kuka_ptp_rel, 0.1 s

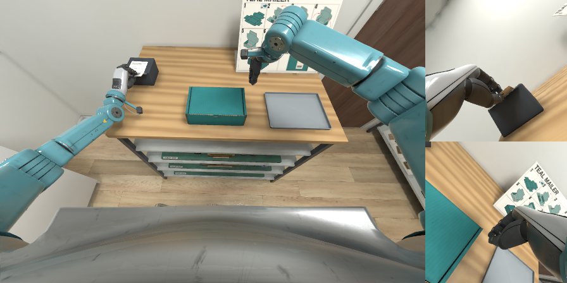R joints 80 31 -73 88 49 -79 56, 600 -152 137, -10 0 -99, 99 -2 -10, 0, tips 15 41 124, 22 51 126, 4 50 125. L joints 42 39 -51 62 -101 -29 157, 698 345 83, 87 -5 -50, -50 3 -87, 0, tips 16 -42 124, 22 -53 126, 4 -55 125. Torso joints 310. Base. Head 0 62. Camera 134 0 526, 47 0 -88, 0 -100 0

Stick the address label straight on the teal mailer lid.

R: PTP_REL {A1 -0.02, A2 -0.03, A3 0.00, A4 -0.16, A5 0.03, A6 0.09, A7 -0.10}
L: PTP_REL {A1 -2.06, A2 1.43, A3 2.12, A4 3.96, A5 3.16, A6 0.86, A7 -3.99}
L: GRIP(0.2)
